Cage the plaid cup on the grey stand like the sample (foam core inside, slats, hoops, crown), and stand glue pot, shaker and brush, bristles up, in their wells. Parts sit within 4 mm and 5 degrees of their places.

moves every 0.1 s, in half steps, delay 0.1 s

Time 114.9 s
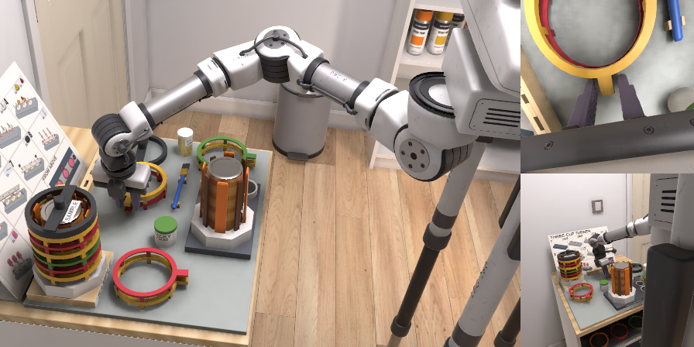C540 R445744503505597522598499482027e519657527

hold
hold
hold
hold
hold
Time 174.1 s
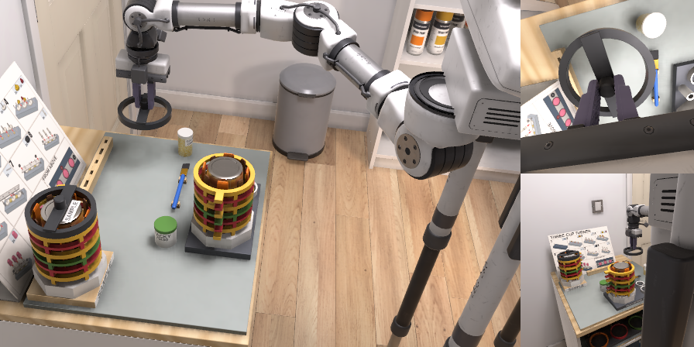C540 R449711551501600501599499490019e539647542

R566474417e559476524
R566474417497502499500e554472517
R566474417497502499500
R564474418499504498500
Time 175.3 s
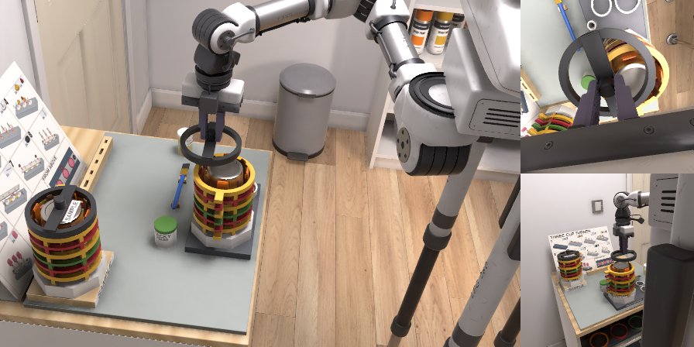C540 R490693500501600500599499484019e566631549

R524524468498502501500
R509528487
hold
hold
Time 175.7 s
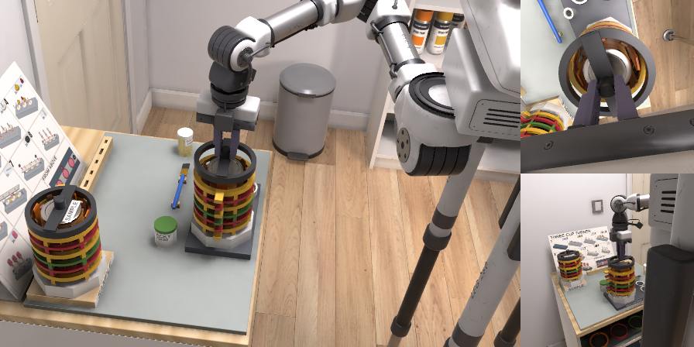C540 R496696492501600499598499482019e566632549

hold
R499500503
R499502503
R499504503
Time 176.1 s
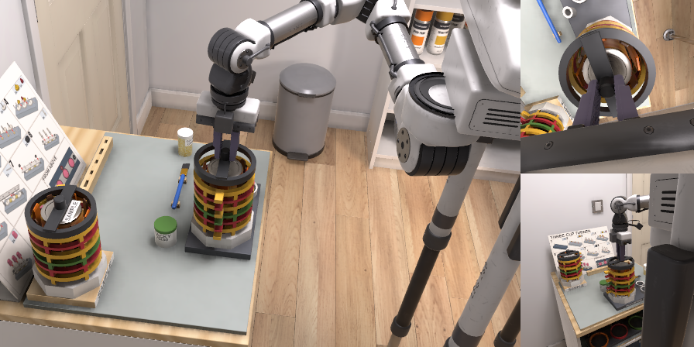C540 R496697492501600499598499482019e566632549

R499504503
R499504503
R501506502
R500510500
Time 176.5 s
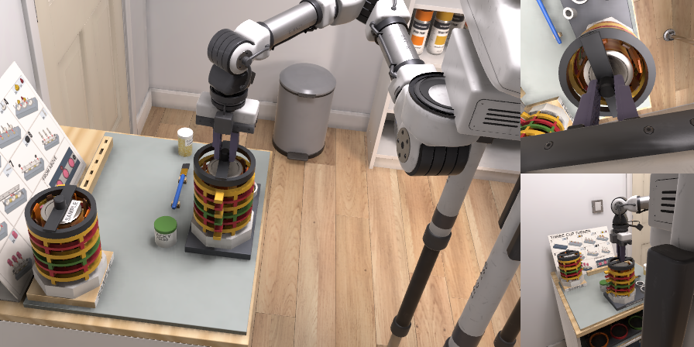C540 R495698492501600499598499482019e566632549

R500510500
R500510500
R500510500
R500510500
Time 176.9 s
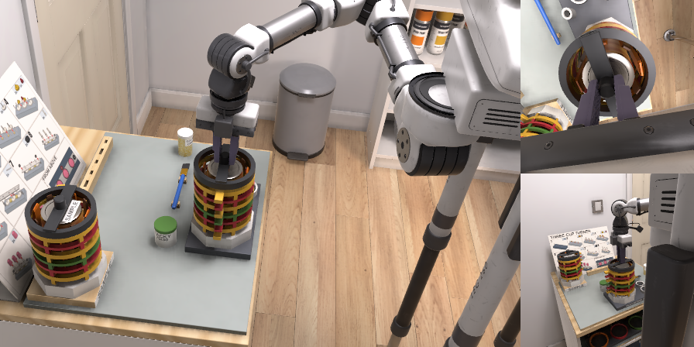C540 R496700492501600499598499482019e566633549

R500508500
R500508500
R500500500
hold
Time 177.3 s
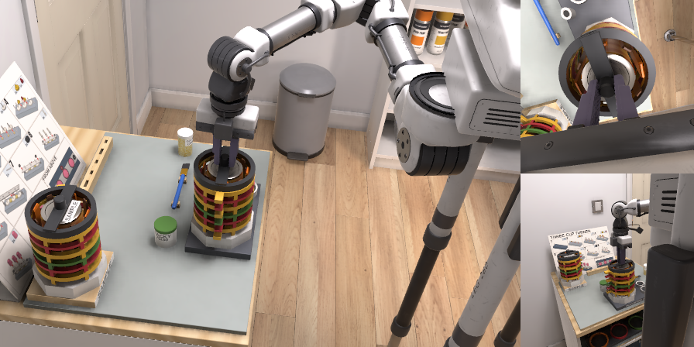C540 R496701492501600499598499482019e566634549

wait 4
R500500500500500500513
hold
hold
hold
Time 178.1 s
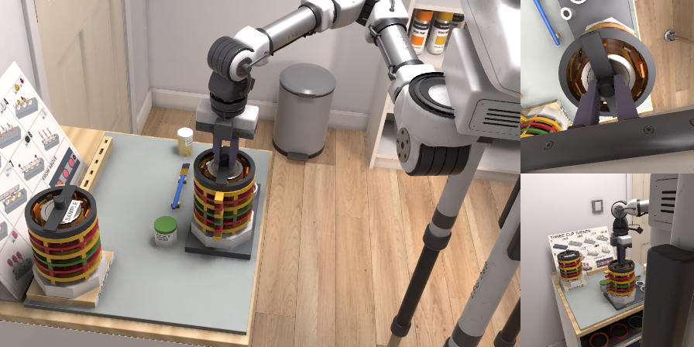C540 R496701492501600499598499482019e566634549

hold
hold
R500494500
R500474500
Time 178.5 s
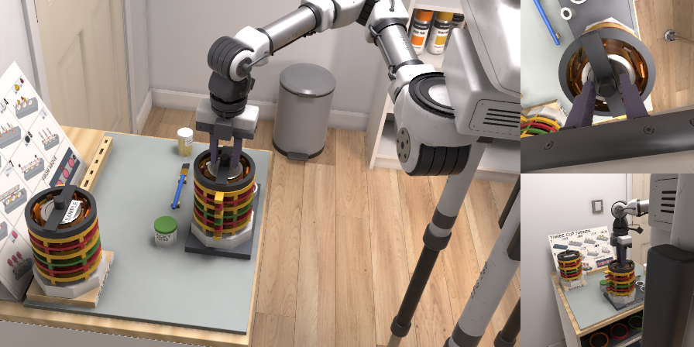C540 R496701492501600499598499482032e566634549

R496458497500494500500
R483456493497472499500
R468468490493448499536
R458486488490434498500
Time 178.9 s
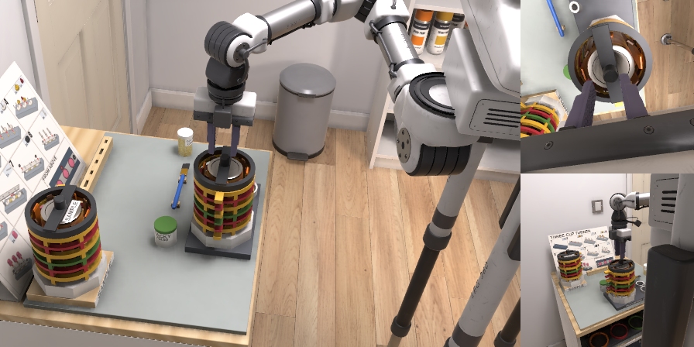C540 R494694492501600499600499491032e565631548

R455500487488430499500
R457508486490428498500
R457512486491428496500
R457516486491428496500e438542484
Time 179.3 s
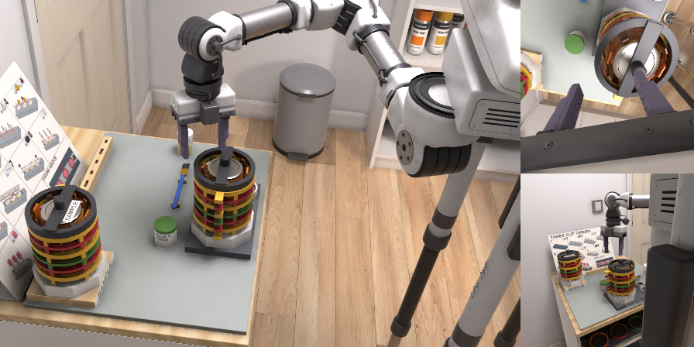C540 R484693489506599491589499546068e555638548

R458518488490428494500e438540480
R461522489492426493500e437532474
R461528489494426492500e434526467
R458540488495428491500e435510461
